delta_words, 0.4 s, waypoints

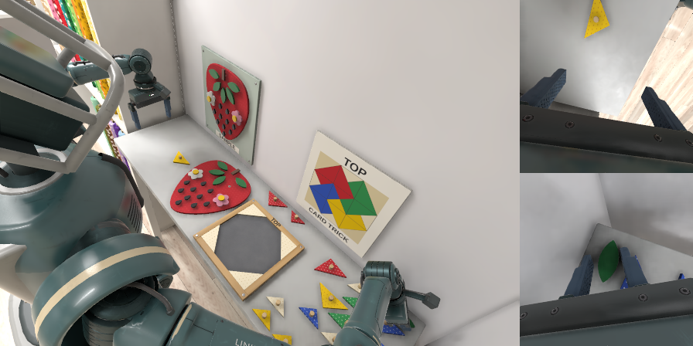R 450 723 232, 59 79 -15, -26 1 -97, 40. L -333 571 822, 0 100 0, -69 0 -72, 110. Base. Camera 742, 7 70 71, 100 -9 0

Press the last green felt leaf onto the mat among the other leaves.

R down 2 close 29 L right 0 B500500500
